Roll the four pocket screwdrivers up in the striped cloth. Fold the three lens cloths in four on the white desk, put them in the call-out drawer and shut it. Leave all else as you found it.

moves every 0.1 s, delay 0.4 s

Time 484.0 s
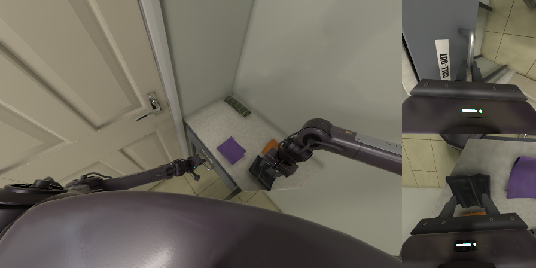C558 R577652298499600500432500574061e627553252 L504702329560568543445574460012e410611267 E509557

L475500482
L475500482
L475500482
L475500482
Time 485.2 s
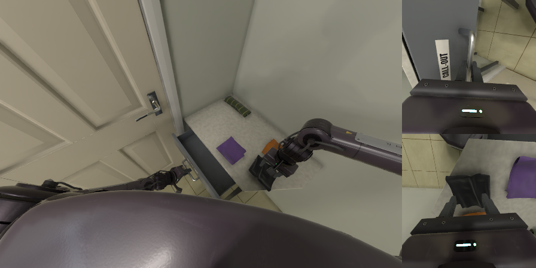C558 R577652298499600500432500574061e627553252 L482702313560567543445574460012e393602258 E509557

hold
L489500491
L483500487
L480500485
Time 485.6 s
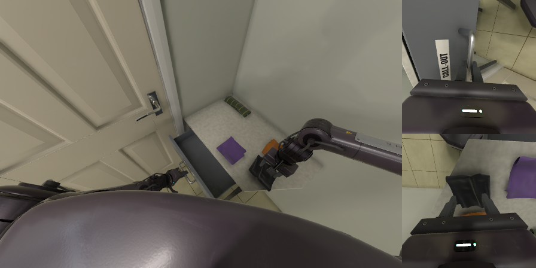C558 R577652298499600500432500574061e627553252 L478702310560567544446574460012e391599256 E509557

L480500484
L480500484
L481500485
L486500489
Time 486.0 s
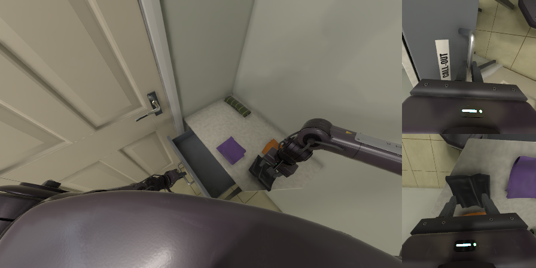C558 R577652298499600500432500574061e627553252 L475702308560567544446574460012e389598255 E509557

hold
hold
hold
L491500492
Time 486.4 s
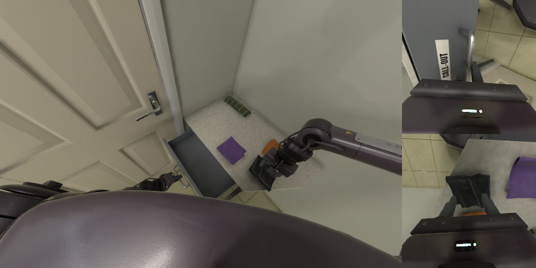C558 R577652298499600500432500574061e627553252 L469702304560567544446574461012e387595254 E509557

L487500489
L485500487
L485500488
L489500490
hold
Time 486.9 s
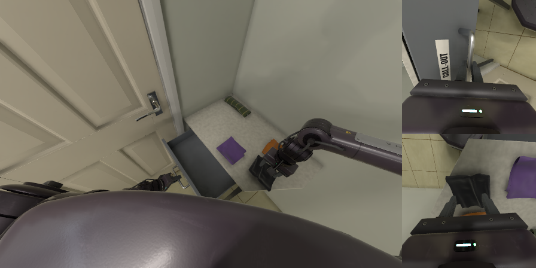C558 R577652298499600500432500574061e627553252 L468702303560567544446574461012e386594253 E509557

hold
L489500490
L484500487
L486500488
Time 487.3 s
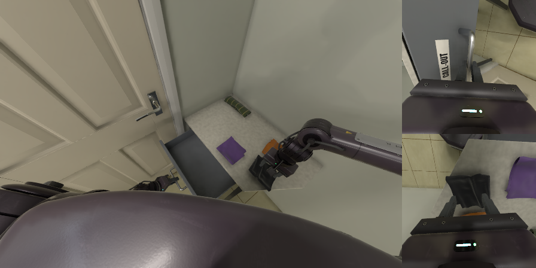C558 R577652298499600500432500574061e627553252 L465702301560567544446574461012e385592252 E509557

L491500492
hold
hold
L491500492
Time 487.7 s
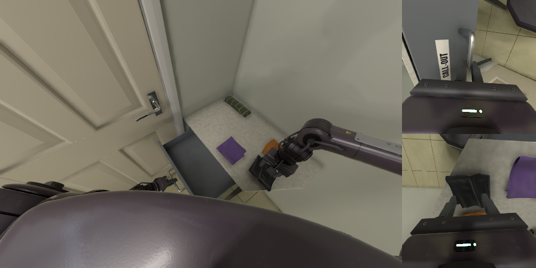C558 R577652298499600500432500574061e627553252 L462702299560567544446574461012e384591252 E509557

L488500490
L486500488
L487500489
L490500491
hold
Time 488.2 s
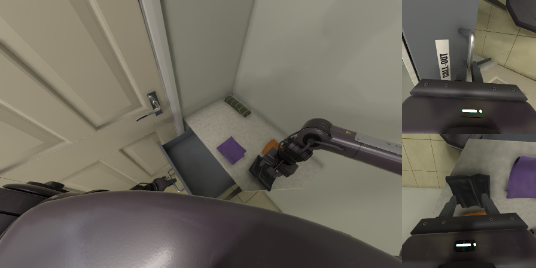C558 R577652298499600500432500574061e627553252 L462702299560567544446574461012e383591252 E509557

hold
R500511501 L496500495
R500523503 L497500497
R500528503 L498500498
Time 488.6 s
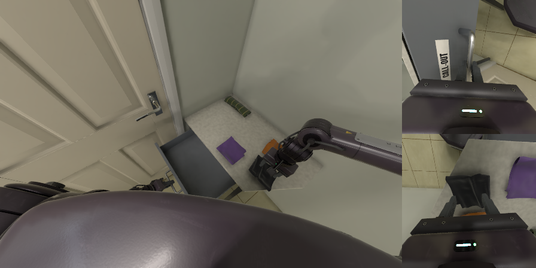C558 R577652298499600500432500574061e627553252 L459702297560567544446574461012e382589251 E509557

R500526503 L499500499
R500519502
R500511500
R499507499 L499500499
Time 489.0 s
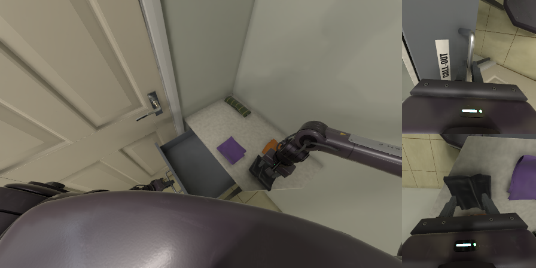C558 R578657300500600500432500574061e626555255 L459702297560567544445574461012e383589251 E509557

R499507499
R500506499
R500504499
R500503499
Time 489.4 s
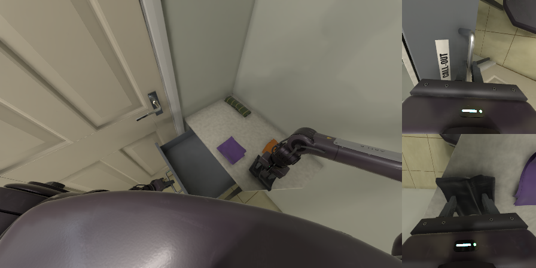C558 R578666301500600500432500574061e625558257 L459702297560568543445574460012e383589252 E509557

R500503499
R500502499
hold
hold
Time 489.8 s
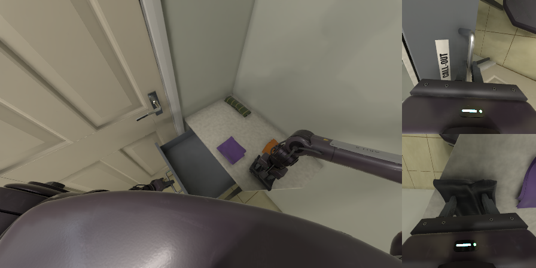C558 R578669301500600500432500573061e624560258 L459702297560568543445574460012e383589252 E509557

hold
hold
hold
hold
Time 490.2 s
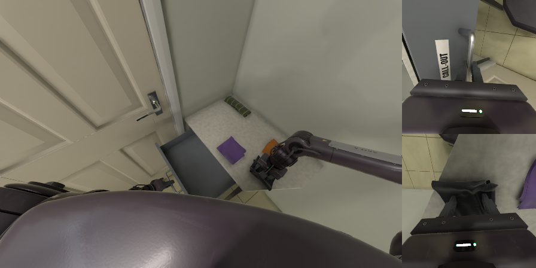C558 R578670301499600500432500573061e624560258 L459702297560568543445574460012e383589252 E509557

R500501500
hold
R499501499
hold
R500501499
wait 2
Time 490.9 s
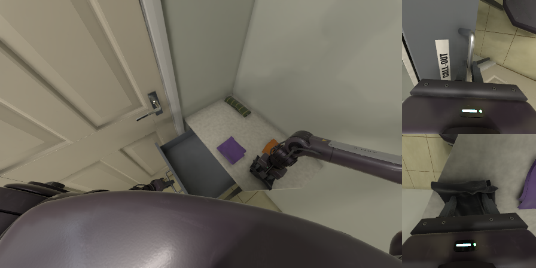C558 R578670301499600500432500574061e624560259 L459702297560568543445574460012e383589252 E509557

hold
R500501499500500500495
hold
R500501499500500499495
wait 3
R500501499500500500493
hold
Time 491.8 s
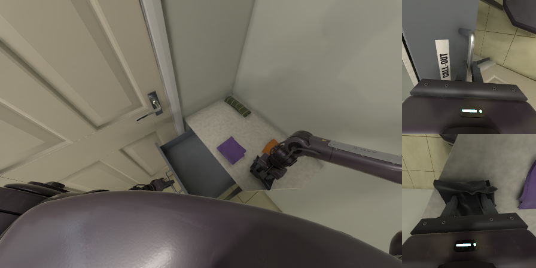C558 R578670301500600500432500574056e624560259 L459702297560568543445574460012e383589252 E509557

hold
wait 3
R500501499500500500493
hold
hold
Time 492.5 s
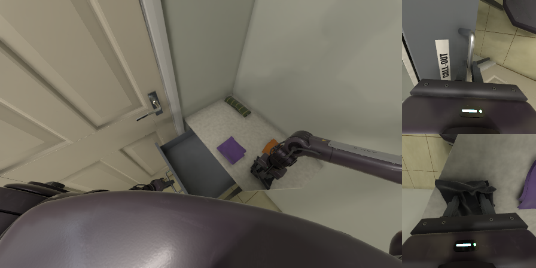C558 R578670301500600500432500574050e624560259 L459702297560568543445574460012e383589252 E509557

hold
R500501498500500500494
hold
hold
hold
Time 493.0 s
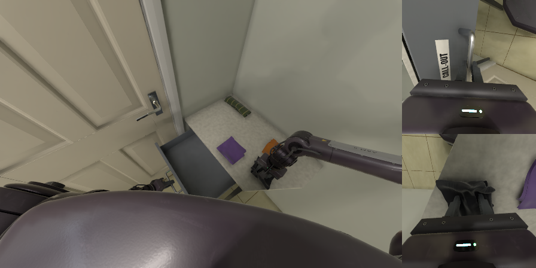C558 R578670301500600500432500574043e624560259 L459702297560568543445574460012e383589252 E509557

R500501499500500500493
hold
hold
hold
R500501499500500500494
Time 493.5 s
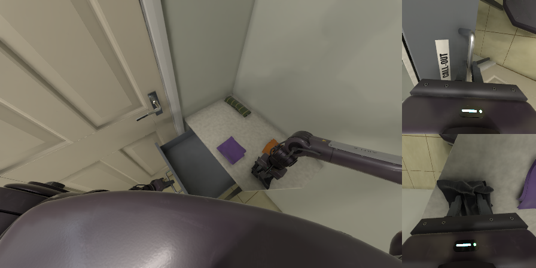C558 R578670301500600500432499574037e624560258 L459702297560568543445574460012e383589252 E509557

hold
hold
hold
R500501499500500500493
hold
